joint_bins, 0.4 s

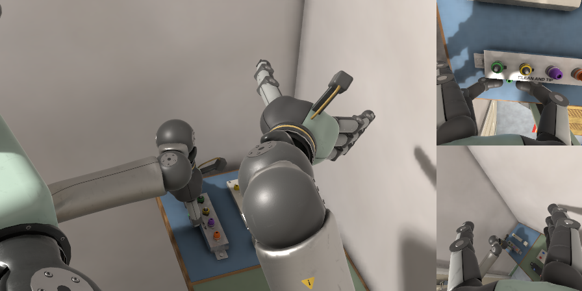R joints 57 46 -9 144 -84 -18 -123, 504 -108 1345, 73 62 -29, 50 -77 -40, 126, tips 0 -75 145, 23 74 147, 0 74 147, -23 74 147. L joints 11 3 -14 88 68 -94 22, 519 239 789, 12 -1 -99, -24 -97 -2, 20, tips 0 20 129, 23 -101 131, 0 -18 131, -23 -102 130. Torso joints 817. Base. Camera 16 -624 1902, 41 62 -67, 84 -55 1

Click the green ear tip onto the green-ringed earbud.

128 128 128 128 128 128 128 255 128 128 128 128 128 128 128 128 128 128 128 128 129 130 125 128 129 125 130 40 128 128 127 128 128 128 128 128 128 128 128 128 128 128 128 128
